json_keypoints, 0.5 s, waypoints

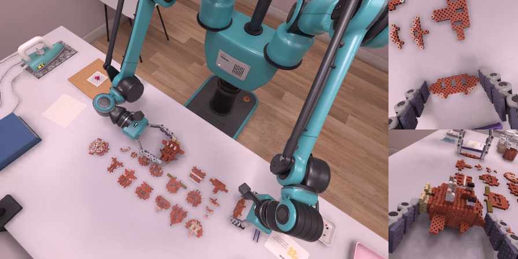R 650 27 29, -9 92 -38, 99 10 0, 89. L 660 351 17, 1 -17 -99, -100 -3 0, 74. Camera 784 190 651, -38 -19 -91, -58 81 7
{"right": {"points": [661.3, -84.1, 74.4, 595.7, 21.0, 29.4, 704.2, 32.0, 29.1]}, "left": {"points": [659.4, 371.0, 135.6, 613.1, 349.4, 17.3, 707.0, 351.8, 17.4]}}

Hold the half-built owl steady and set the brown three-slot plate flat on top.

{"right": {"points": [661.1, -83.8, 73.7, 597.7, 21.5, 28.6, 702.2, 32.1, 28.6]}, "left": {"points": [657.4, 356.6, 178.2, 615.2, 335.1, 59.9, 701.3, 337.4, 60.1]}}
